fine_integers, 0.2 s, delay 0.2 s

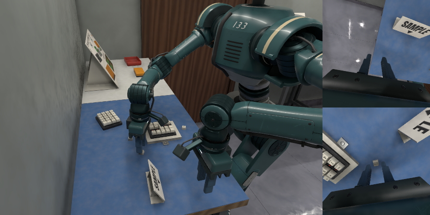R 444 83 33, 0 0 -100, 44 90 0, 30. L 323 343 107, 0 0 -100, 1 -100 0, 30. Base. Camera 536 677 540, -23 -84 -50, -97 25 3
44385,8349,3308,7063,30582,55,3000,32335,34303,10729,31382,126,43,3000,0,0,0

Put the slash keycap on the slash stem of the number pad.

44380,8345,3108,7123,30530,112,3000,32328,34304,10715,31378,128,38,3000,13,-7,-1
